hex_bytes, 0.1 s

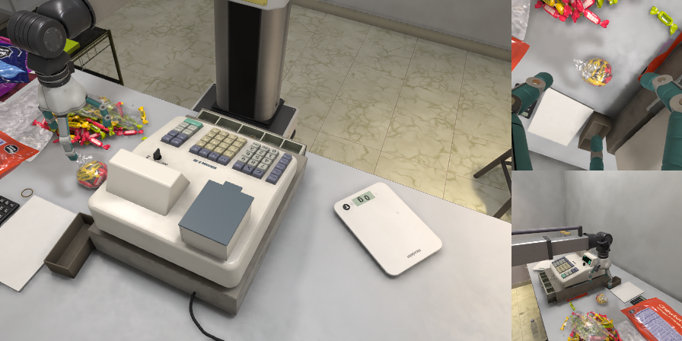R -369 652 646, 0 100 0, 92 0 -38, 117, tips 0 -67 147, 58 34 146, -57 33 146. Camera 812, 4 76 65, 100 -5 0

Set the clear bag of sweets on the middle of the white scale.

8008008898008008002CD800800800800800800800800800
